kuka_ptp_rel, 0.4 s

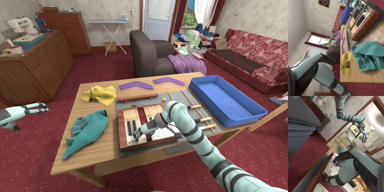R joints 27 26 -15 120 108 -107 -7, 381 -72 74, 0 24 -97, -3 97 24, 40, tips 12 13 105, 20 66 105, 5 66 105. L joints 8 72 17 129 93 -66 -3, 466 327 214, 49 10 -87, -58 78 -24, 81, tips 13 10 103, 18 -89 104, 3 -90 105. Torso joints 202. Base. Head -12 33. Camera 172 -17 547, 71 -17 -69, -20 -98 4

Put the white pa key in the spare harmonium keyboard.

R: PTP_REL {A1 0.72, A2 1.01, A3 0.17, A4 0.60, A5 1.06, A6 0.09, A7 1.05}
R: GRIP(40.4)
